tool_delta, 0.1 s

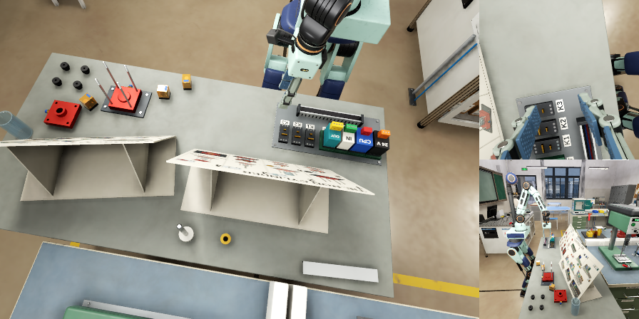R 162 633 472, -9 100 1, 8 0 100, 56. Base. Camera 778, 5 92 39, 100 -5 0

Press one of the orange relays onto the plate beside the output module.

R562519508501499496501 B500500500
